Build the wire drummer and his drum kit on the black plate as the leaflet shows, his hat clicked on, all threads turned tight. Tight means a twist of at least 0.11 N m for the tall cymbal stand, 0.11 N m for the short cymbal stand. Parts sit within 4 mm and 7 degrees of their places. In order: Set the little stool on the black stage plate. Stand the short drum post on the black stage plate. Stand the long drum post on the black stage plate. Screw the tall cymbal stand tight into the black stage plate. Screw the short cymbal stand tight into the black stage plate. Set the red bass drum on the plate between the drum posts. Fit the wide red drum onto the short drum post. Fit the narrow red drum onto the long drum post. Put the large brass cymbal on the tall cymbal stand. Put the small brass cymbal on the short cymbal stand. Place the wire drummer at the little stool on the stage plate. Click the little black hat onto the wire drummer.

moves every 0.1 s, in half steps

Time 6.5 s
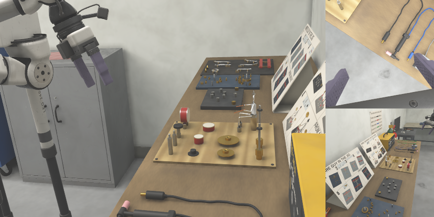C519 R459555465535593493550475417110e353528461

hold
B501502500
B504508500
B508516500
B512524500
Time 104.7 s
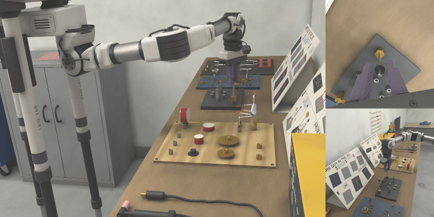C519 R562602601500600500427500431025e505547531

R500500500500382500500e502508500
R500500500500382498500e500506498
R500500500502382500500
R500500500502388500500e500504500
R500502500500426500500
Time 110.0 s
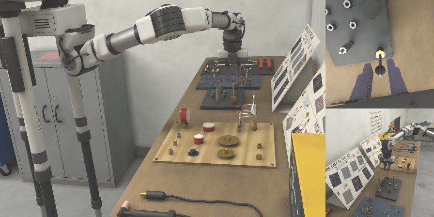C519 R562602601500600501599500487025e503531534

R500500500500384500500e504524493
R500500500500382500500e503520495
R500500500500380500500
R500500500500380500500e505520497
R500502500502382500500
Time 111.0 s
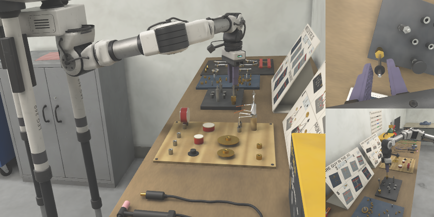C519 R562602601500600500465500594025e505542531

R500498500500382500500e500508498
R500500500500382500500
R500500500500380500500e500510498
R500502500500380500500
R502500499500380500500e500510498
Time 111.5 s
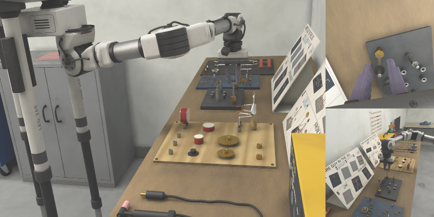C519 R562602601500600500402500518025e505545531

R500500500502382500500
R500500500502382500500e500508498
R500500500500382498500
R500500500500380498500e500508498
R500500500500380500500
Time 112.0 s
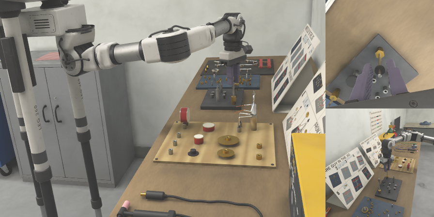C519 R562602601501600500434501425025e505548531

R500500500500382500500e500504500
R500500500500382500500
R500500500500382500500e499504498
R500500500502406500500
R500500500500450500500
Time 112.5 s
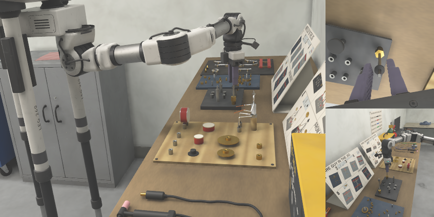C519 R562602601500600500525500403025e506549531

R500500500500484500500
hold
R500500500500500500475
hold
hold
hold
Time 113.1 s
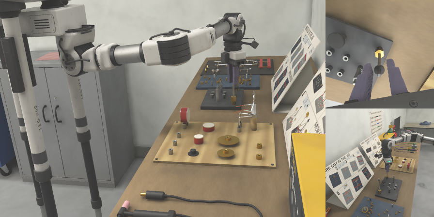C519 R562602601500600500532500405020e506550531

hold
hold
R500500500500526500500
R500500500500570500500e499496498
R500500500500604500500
